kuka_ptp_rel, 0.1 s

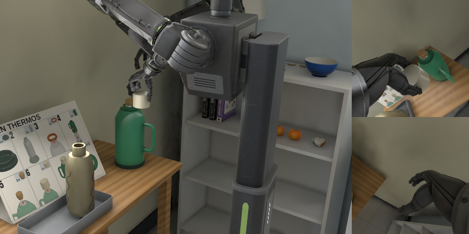R joints 134 70 -146 134 53 -61 83, 446 -283 343, -1 0 -100, 98 -17 -1, 68, tips 12 -1 105, 20 79 105, 5 80 105, -8 34 55, -18 33 50. L joints 119 1 -123 137 55 -71 136, 335 -28 310, 0 1 -100, -99 16 0, 52, tips 13 -5 105, 20 -70 106, 6 -70 105, -9 -35 47, -18 -35 43. Torso joints 848. Base. Camera -392 1389 828, 36 -87 -35, -92 -40 4

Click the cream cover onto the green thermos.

R: PTP_REL {A1 0.07, A2 0.00, A3 0.02, A4 0.02, A5 0.09, A6 -0.05, A7 -0.04}
R: GRIP(67.7)
L: PTP_REL {A1 -0.84, A2 1.21, A3 0.26, A4 -1.94, A5 -0.98, A6 2.48, A7 -5.60}
L: GRIP(37.9)
